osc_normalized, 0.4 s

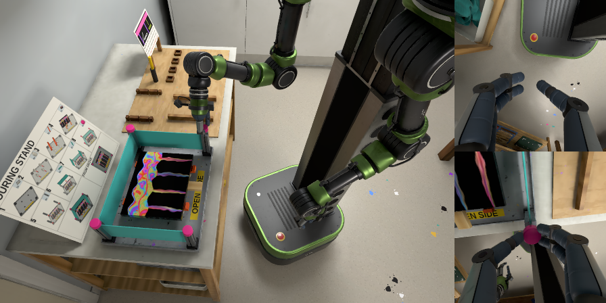R 417 -142 974, -3 -5 -100, -46 -89 6, 19, tips 0 -17 144, 12 19 146, -12 19 146. L 147 223 672, 5 0 -100, -100 0 -5, 20, tips 0 19 145, 12 -18 146, -12 -18 146. Base. Camera 565 503 1748, -20 -54 -82, -93 37 -2

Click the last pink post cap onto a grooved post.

[-0.004, -0.005, -0.008, 0.000, 0.000, 0.000, 0.93, 0.000, 0.000, 0.000, 0.000, 0.000, 0.000, 0.000, 0.000, 0.000, 0.000, 0.000, 0.000, 0.000, 0.000, 0.000, 0.69, 0.000, 0.000, 0.000, 0.000, 0.000, 0.000, 0.000, 0.000, 0.000, 0.000, 0.000, 0.000]
